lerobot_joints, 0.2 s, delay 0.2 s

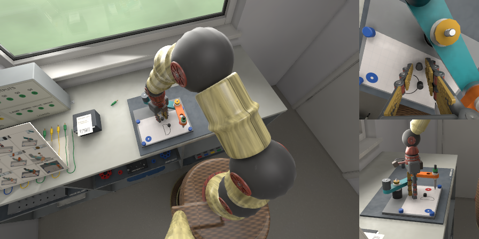R joints -29 12 39 98 0 31 169, 465 243 48, -1 0 -100, 64 -77 0, 31. Torso joints 255. Camera 40 189 875, 44 -5 -90, -10 -99 0
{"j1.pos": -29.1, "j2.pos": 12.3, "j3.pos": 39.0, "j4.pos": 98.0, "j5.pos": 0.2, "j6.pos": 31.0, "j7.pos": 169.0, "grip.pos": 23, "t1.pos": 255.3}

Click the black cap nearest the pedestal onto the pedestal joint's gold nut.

{"j1.pos": -29.1, "j2.pos": 12.5, "j3.pos": 39.3, "j4.pos": 98.1, "j5.pos": 0.2, "j6.pos": 30.1, "j7.pos": 169.0, "grip.pos": 7, "t1.pos": 255.3}
